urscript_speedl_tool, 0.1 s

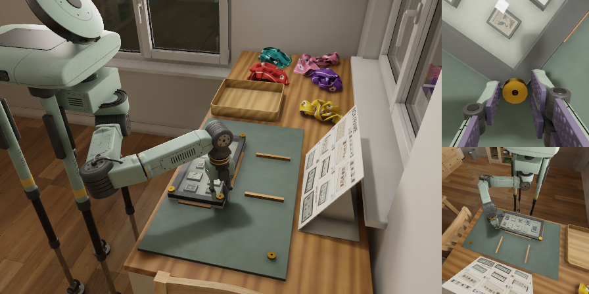R -16 852 896, 0 100 0, 93 0 36, 32. Base. Camera 922, -1 59 81, 100 2 0

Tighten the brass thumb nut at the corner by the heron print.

speedl(in_tool([-0.007, 0.001, 0.002, -0.01, -0.01, -2.15]), a=5)
rq_move(186)
set_base([0.000, 0.000, 0.00])
